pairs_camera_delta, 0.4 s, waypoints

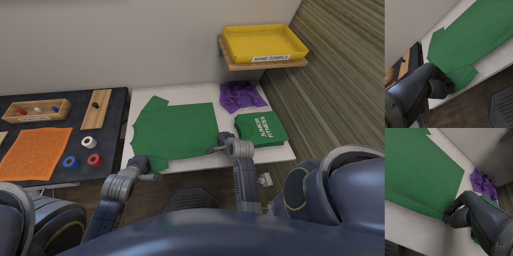R 143 96 712, 1 55 84, -10 -83 55, 0, tips 16 37 125, 21 51 126, 7 52 126, -12 47 122, -28 49 110. L -201 187 623, 1 55 83, 11 83 -55, 0, tips 15 -41 125, 22 -50 126, 4 -49 126, -12 -47 122, -28 -49 109. Base. Head -6 60. Camera 1497, 0 -50 -87

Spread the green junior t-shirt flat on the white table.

R: position x=-1 y=-12 z=-5 rotation rx=-3.7 ry=+0.4 rz=-0.2 thumb thumb_x=+6 thumb_y=+48 thumb_z=-29 index index_x=-3 index_y=-27 index_z=-14 middle middle_x=-3 middle_y=-14 middle_z=-8 ring ring_x=+0 ring_y=+0 ring_z=+0 little little_x=+0 little_y=+0 little_z=+0 | L: position x=-2 y=-41 z=-18 rotation rx=-3.7 ry=+0.1 rz=+0.0 thumb thumb_x=+7 thumb_y=-45 thumb_z=-28 index index_x=-4 index_y=+27 index_z=-15 middle middle_x=+1 middle_y=+15 middle_z=-8 ring ring_x=+0 ring_y=-1 ring_z=+0 little little_x=+0 little_y=+0 little_z=+0 | base forward=+0 left=+0 turn_left=+0.0
